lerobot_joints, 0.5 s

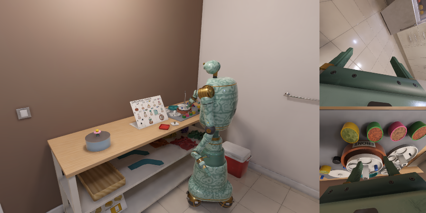R joints 41 68 -61 130 62 -85 88, 411 -292 962, 47 0 -88, 0 100 0, 60. L joints -14 2 3 46 12 -93 61, -77 325 589, -75 26 -60, -18 80 57, 110. Torso joints 408. Base. Camera -395 1623 1621, 52 -80 -30, -84 -54 0
{"right_j1.pos": 40.8, "right_j2.pos": 68.0, "right_j3.pos": -61.2, "right_j4.pos": 130.2, "right_j5.pos": 61.8, "right_j6.pos": -84.8, "right_j7.pos": 87.9, "right_grip.pos": 54, "left_j1.pos": -14.3, "left_j2.pos": 1.8, "left_j3.pos": 3.4, "left_j4.pos": 45.5, "left_j5.pos": 12.0, "left_j6.pos": -93.3, "left_j7.pos": 61.2, "left_grip.pos": 100, "t1.pos": 407.6, "forward.pos": 0.0, "left.pos": 0.0, "turn_left.pos": 0.0}

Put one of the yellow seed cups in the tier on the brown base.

{"right_j1.pos": 37.5, "right_j2.pos": 81.2, "right_j3.pos": -62.6, "right_j4.pos": 128.9, "right_j5.pos": 71.1, "right_j6.pos": -64.4, "right_j7.pos": 50.6, "right_grip.pos": 54, "left_j1.pos": -14.3, "left_j2.pos": 1.8, "left_j3.pos": 3.4, "left_j4.pos": 45.5, "left_j5.pos": 12.0, "left_j6.pos": -93.3, "left_j7.pos": 61.2, "left_grip.pos": 100, "t1.pos": 407.6, "forward.pos": 0.0, "left.pos": 0.0, "turn_left.pos": 0.0}
